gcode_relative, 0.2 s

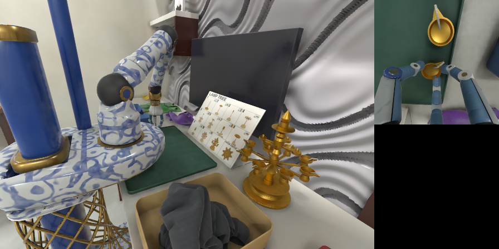R 309 363 815, 0 0 -100, 43 90 0, 29, tips 0 -36 147, 14 8 148, -13 8 148. Base. Camera -2 -592 1255, 45 80 -39, 88 -48 4

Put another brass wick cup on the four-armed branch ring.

G91 G1 X0.9 Y-2.3 Z15.6 A0.0 B0.0 C-0.2 S14.5
